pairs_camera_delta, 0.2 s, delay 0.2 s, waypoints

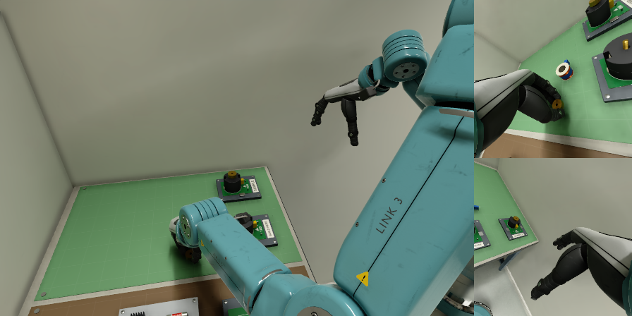R 230 -66 718, 1 83 56, -56 -46 69, 96, tips 15 -12 123, 21 106 124, 4 106 125. L -107 215 691, 1 83 56, 64 43 -64, 19, tips 15 -27 125, 24 -61 126, 6 -62 126. Base. Camera 1434, -1 -83 -56

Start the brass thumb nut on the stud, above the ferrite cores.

R: position x=+0 y=-1 z=+0 | L: position x=+0 y=+0 z=+0 rotation rx=+0.0 ry=-0.1 rz=+0.0 grip=-16 thumb thumb_x=+0 thumb_y=-4 thumb_z=-1 index index_x=-1 index_y=+4 index_z=-1 middle middle_x=+0 middle_y=+2 middle_z=-1 | base forward=+0 left=+0 turn_left=+0.0
